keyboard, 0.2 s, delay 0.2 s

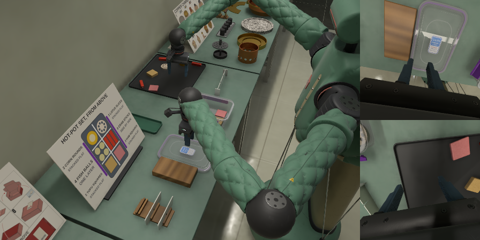R -15 934 1419, 0 100 0, -96 0 26, 80. L 35 901 884, 0 100 1, 39 -1 92, 31. Base. Camera 1863, 0 67 74, 100 0 0

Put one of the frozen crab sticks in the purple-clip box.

R> a13 f4 w45 q1
